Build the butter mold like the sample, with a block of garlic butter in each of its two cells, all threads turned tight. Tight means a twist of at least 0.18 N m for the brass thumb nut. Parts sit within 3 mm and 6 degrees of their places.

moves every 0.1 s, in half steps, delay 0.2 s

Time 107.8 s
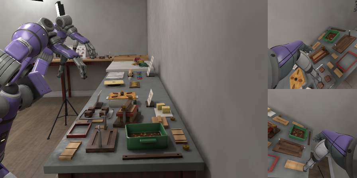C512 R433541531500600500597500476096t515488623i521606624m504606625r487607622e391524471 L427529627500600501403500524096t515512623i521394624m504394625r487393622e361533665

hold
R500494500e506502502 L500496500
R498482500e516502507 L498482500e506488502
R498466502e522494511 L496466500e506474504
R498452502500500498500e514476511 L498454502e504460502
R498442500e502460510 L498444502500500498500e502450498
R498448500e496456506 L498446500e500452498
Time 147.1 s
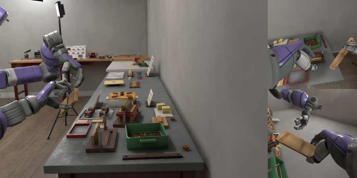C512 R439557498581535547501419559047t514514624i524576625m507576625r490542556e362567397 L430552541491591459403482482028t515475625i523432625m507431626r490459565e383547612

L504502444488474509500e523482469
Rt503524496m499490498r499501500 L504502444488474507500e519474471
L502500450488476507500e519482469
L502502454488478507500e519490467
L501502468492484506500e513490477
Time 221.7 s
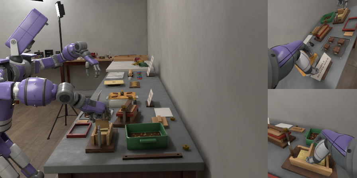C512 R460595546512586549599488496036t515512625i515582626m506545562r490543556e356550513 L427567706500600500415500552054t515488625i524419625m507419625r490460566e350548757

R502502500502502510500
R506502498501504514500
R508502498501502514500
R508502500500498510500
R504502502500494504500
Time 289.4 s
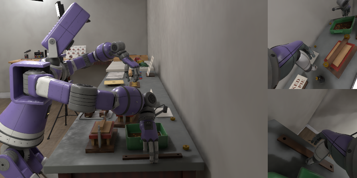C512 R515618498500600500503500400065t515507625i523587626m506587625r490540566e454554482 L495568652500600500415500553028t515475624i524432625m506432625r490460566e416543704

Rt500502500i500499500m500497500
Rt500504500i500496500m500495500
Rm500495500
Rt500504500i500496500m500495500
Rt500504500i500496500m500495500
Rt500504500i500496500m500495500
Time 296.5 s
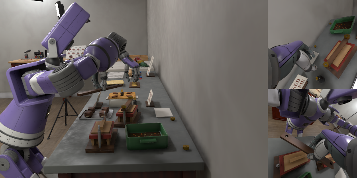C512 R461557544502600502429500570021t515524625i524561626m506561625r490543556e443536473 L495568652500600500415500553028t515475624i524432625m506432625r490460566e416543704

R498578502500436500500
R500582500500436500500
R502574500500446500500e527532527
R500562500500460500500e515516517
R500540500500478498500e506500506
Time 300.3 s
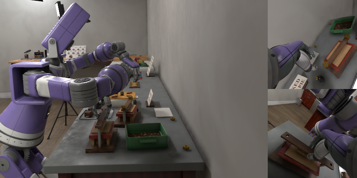C512 R460590545497600504400497500021t516524625i523560626m506560625r490543556e455549483 L495568652500600500415500553028t515475624i524432625m506432625r490460566e416543704

R498504500498500500500
R500508500496500500500
R502510500496500500500
R502510500496500500500
R502508500
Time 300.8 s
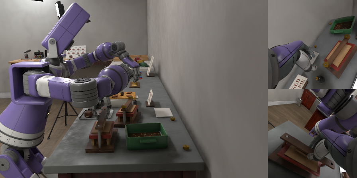C512 R460591545497600503400497500021t515524625i523560626m506560625r490543556e455550484 L495568652500600500415500553028t515475624i524432625m506432625r490460566e416543704

R500506500
R498506500
hold
R498506500
R500502500
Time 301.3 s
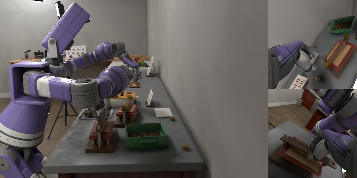C512 R460592545497600501400497500021t515524625i523560626m506560625r490543556e455550484 L495568652500600500415500553028t515475624i524432625m506432625r490460566e416543704

hold
hold
R498504500
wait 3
R500506500
R502506500498500500500
R500506500
R498506500
R496506500
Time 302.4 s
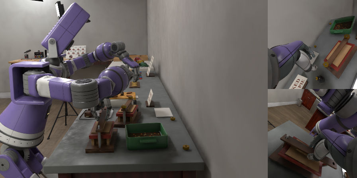C512 R460592545498600500400498500021t515524625i523560626m506560625r490543556e455550484 L495568652500600500415500553028t515475624i524432625m506432625r490460566e416543704

R496508500
hold
R500508498
hold
R500508500
R500508502
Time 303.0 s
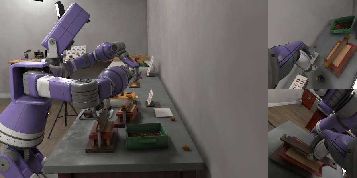C512 R460593545498600500400498500021t515523625i523559626m506559625r490543556e455550484 L495568652500600500415500553028t515475624i524432625m506432625r490460566e416543704

R500508504
R500508502
hold
R500512500
R500516500
R500518500
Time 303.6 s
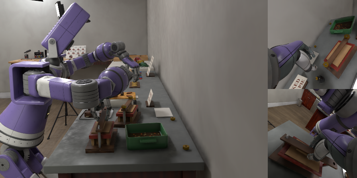C512 R460593545498600500400498501021t515523625i523559626m506559625r490543556e455551484 L495568652500600500415500553028t515475624i524432625m506432625r490460566e416543704

R500516498
R500510498
Rt500512497i499491497
Rm500498500
Ri499491497
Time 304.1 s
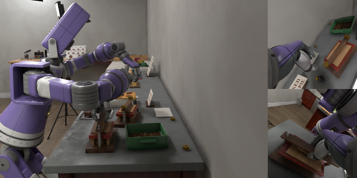C512 R460596545498600500400498501014t515528624i523559625m506556623r490543556e455552484 L495568652500600500415500553028t515475624i524432625m506432625r490460566e416543704

R500500500t500507499i499494498
Rt500498501i500501501m500501500
R504500500t500496501i500504501m500502500
Rt500495500i500504501m500503500
R504500500t500496500i500504500m500504500
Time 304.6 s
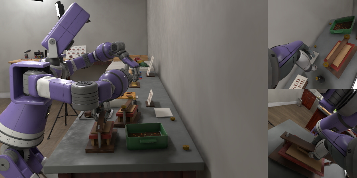C512 R460596545498600500400498501008t514532623i523555624m506554623r490543556e455552484 L495568652500600500415500553028t515475624i524432625m506432625r490460566e416543704

R504500500t500496500i500504500m500504500
Rt501494500i500509500m500509501r500499502
Rt501494500i500510500m500511501r500499505
Rt501496500i501508500m500510501r500498508
Rt500500501m500506501r500498506
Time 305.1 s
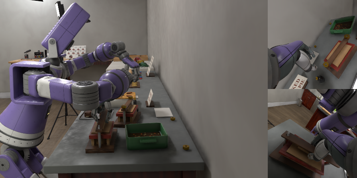C512 R461596545498600500400498501022t514525624i523563625m506560624r490543556e455552484 L495568652500600500415500553028t515475624i524432625m506432625r490460566e416543704

Rr500499505
Rr500500503
Rt500501500
hold
hold
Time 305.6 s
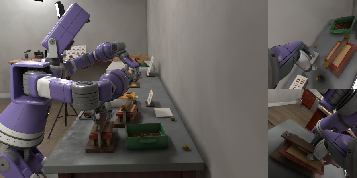C512 R461596545498600500400498501033t515522625i524571625m506570625r490540565e455552484 L495568652500600500415500553028t515475624i524432625m506432625r490460566e416543704

R502492500500500498500
R502484500500500496500
R502484500
R502490500
hold
R500498500
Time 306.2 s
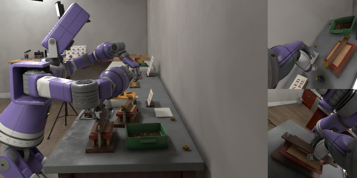C512 R461594545500600500400500500033t515523625i524571625m506570625r490540566e455551484 L495568652500600500415500553028t515475624i524432625m506432625r490460566e416543704

Rt500504500i500497500m500498500
Rt500506500i500495500m500495500
Ri500495500
Rt500506500i500495500m500495500
Rt500500499i500497500m501500500
Rt500505498m500498499
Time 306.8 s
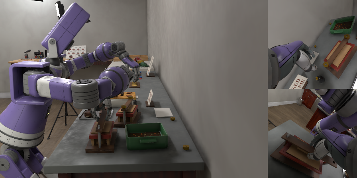C512 R461593545499600500400499500025t515527625i524567626m506567625r490540566e456551484 L495568652500600500415500553028t515475624i524432625m506432625r490460566e416543704

Rt501509497i499496498m500497498r500500498
Rt501513497i499495498m499495498r500500497
hold
Rr500500497
Ri499494499r500500497
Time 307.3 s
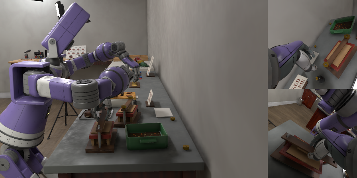C512 R461593545499600500400499501023t515528624i524566625m506566625r490541565e456551484 L495568652500600500415500553028t515475624i524432625m506432625r490460566e416543704

hold
Rt501510497r500500497
hold
R500500500500498498500
R498500500r500501498
R498500500500498498500
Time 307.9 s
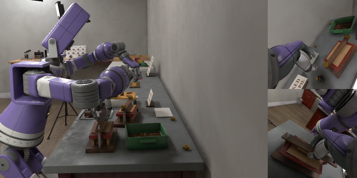C512 R461593545499600500400499500022t515529624i524566626m506566625r490541559e456551484 L495568652500600500415500553028t515475624i524432625m506432625r490460566e416543704

R498500500500498498500
R498500500500498496500r500501499
R498500500
R498500500498500496500
R500502500
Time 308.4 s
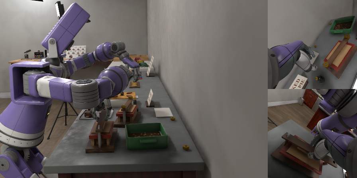C512 R461593545502600500400502499022t515529624i524566626m506566625r490542557e455551484 L495568652500600500415500553028t515475624i524432625m506432625r490460566e416543704

R500502500498500498500
R500502500498500498500
R500502500496500498500
R500504500
R500506502494500500500
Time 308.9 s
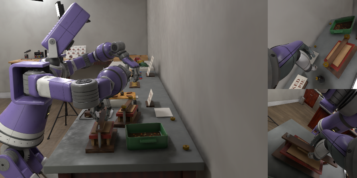C512 R461593545504600499400504499022t515529624i524566626m506566625r490542556e455550484 L495568652500600500415500553028t515475624i524432625m506432625r490460566e416543704

R500508502494500500500
R502506500494500500500e506490508
R502504500496500500500e504484504
R500504500496500500500e504482504
Re502486502
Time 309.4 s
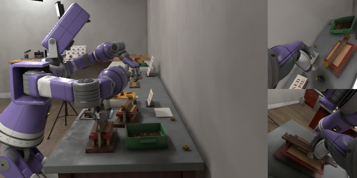C512 R461595545505600494400505498022t515529624i524566626m506566625r490542556e457550486 L495568652500600500415500553028t515475624i524432625m506432625r490460566e416543704

R500500500498500500500
R498500500
R500502500
R500502498498500500500
R500502500t500509498i499493498r500501499
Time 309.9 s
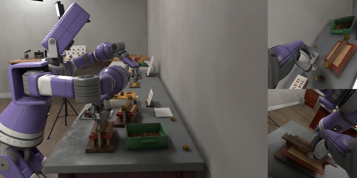C512 R461595545505600492400505498022t515529624i524566626m506566625r490542556e457547487 L495568652500600500415500553028t515475624i524432625m506432625r490460566e416543704

R500502502498500500500
R502504502498500500500
R502506502498500500500
R502506500498500500500
R500500500500500500500
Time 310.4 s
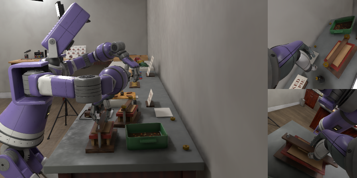C512 R461595545505599490400505498022t515529624i523566625m506566625r490543556e458547487 L495568652500600500415500553028t515475624i524432625m506432625r490460566e416543704

hold
hold
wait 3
R502502502
R502502500498500500500
hold
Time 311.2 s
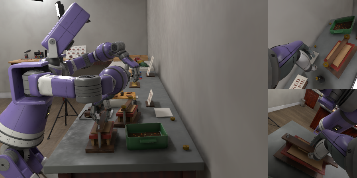C512 R461595546505599490400505498022t515529624i523566625m506566625r490543556e458547487 L495568652500600500415500553028t515475624i524432625m506432625r490460566e416543704

R502502498498500500500
hold
R504502500498500500500
hold
R504502502
R504502502498500500500
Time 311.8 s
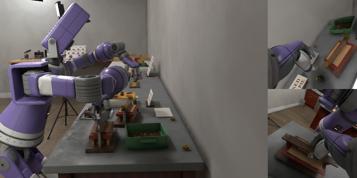C512 R461595546505599488400505498022t515529624i523566625m506566625r490543556e458547488 L495568652500600500415500553028t515475624i524432625m506432625r490460566e416543704

R502504500
R500504500
R498504500
R498504502
hold
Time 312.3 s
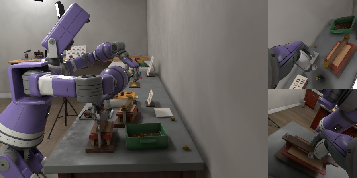C512 R461596546505599487400504498022t515529624i523566625m506566625r490543556e459547489 L495568652500600500415500553028t515475624i524432625m506432625r490460566e416543704

R500504502498500500500
R502504502
hold
R502504500e502492504
R502506500498498500500e502486502
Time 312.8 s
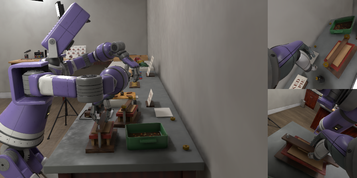C512 R461596546505599486400505498022t515529624i523566625m506566624r490543556e459547489 L495568652500600500415500553028t515475624i524432625m506432625r490460566e416543704

Re502484504
R502506500498500500500
R502508500
hold
hold
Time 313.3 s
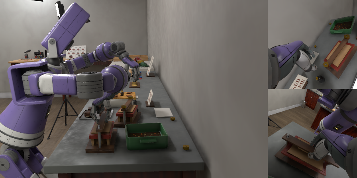C512 R461596546505599485400505497022t515529624i523566625m506566625r490543556e459544490 L495567652500600500415500553028t515475624i524432625m506432625r490460566e416542704

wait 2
R502502500
R502500500500500502500
R502498500
R502498500
hold
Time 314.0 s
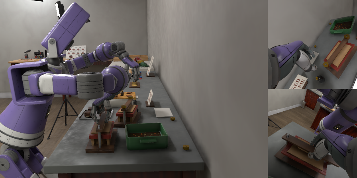C512 R461596546505599485400504498022t515529624i523566625m506566625r490543556e459545490 L495568652500600500415500553028t515475624i524432625m506432625r490460566e416543704

R502498498
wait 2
R500500498
R500502498498498500500
hold
R502502500
R502502500498500500500
R502504500
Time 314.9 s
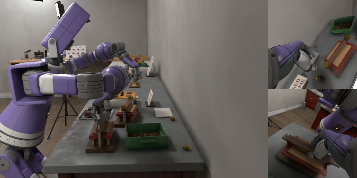C512 R461596546504599484400504497022t515529624i523566625m506566625r490543556e460545490 L495568652500600500415500553028t515475624i524432625m506432625r490460566e416543704

hold
R500504500498500502500
hold
hold
hold
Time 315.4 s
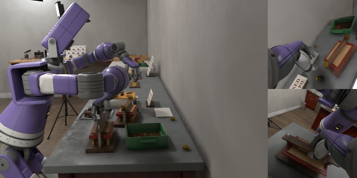C512 R461596546504598483400503497021t515529624i523566625m506566625r490543556e460545491 L495568652500600500415500553028t515475624i524432625m506432625r490460566e416543704

hold
R502502500
R500500502
hold
R500500502
R500500502500498502500
R498500502
hold
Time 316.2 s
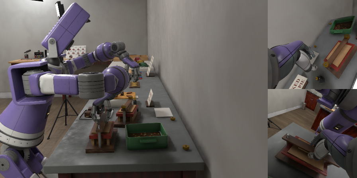C512 R461596546503598482400503497022t515529624i523566625m506566625r490543556e460545491 L495568652500600500415500553028t515475624i524432625m506432625r490460566e416543704

R498500500
hold
R498502500
hold
R500502500498498500500
R500502500
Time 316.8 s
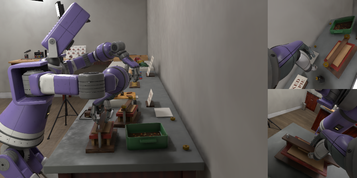C512 R461596546503598482400502496022t515529624i523566625m506565625r490543556e460545491 L495568652500600500415500553028t515475624i524432625m506432625r490460566e416543704

R500502500498500500500
R500502500498502500500
R502502500
R502504500498500500500
hold
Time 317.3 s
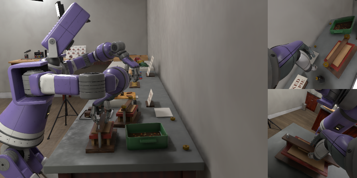C512 R461597546503598481400502496022t515529624i523566625m506565625r490543556e461545492 L495568652500600500415500553028t515475624i524432625m506432625r490460566e416543704

R500504500498500500500
R500504500498500500500
hold
hold
R500502500t500505499i500497499m500498499 L510508492500492500500t500506500i500494500m500494500
